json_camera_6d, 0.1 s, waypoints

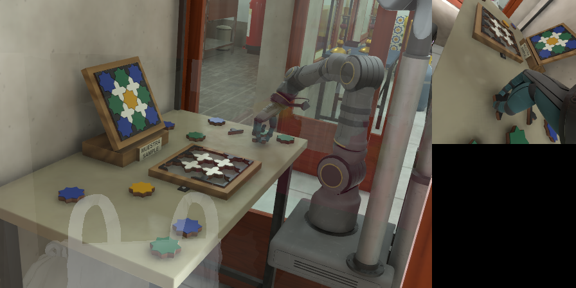R 149 -16 1450, -8 93 37, -90 9 -42, 6, tips 13 24 104, 13 50 105, 6 37 59. Base. Camera 533, 8 -93 -37
{"arm": {"position": [0.149, -0.016, 1.450], "rotation": [0.421, 0.369, -0.829, -0.904, 0.089, -0.419], "gripper": 0.006, "thumb": [0.013, 0.024, 0.104], "index": [0.013, 0.050, 0.105], "middle": [0.006, 0.037, 0.059]}, "base": [0.000, 0.000, 0.000]}

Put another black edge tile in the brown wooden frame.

{"arm": {"position": [0.094, -0.056, 1.426], "rotation": [0.213, 0.381, -0.900, -0.974, 0.006, -0.227], "gripper": 0.000, "thumb": [0.014, 0.035, 0.101], "index": [0.015, 0.039, 0.102], "middle": [0.006, 0.037, 0.056]}, "base": [0.000, 0.000, 0.000]}
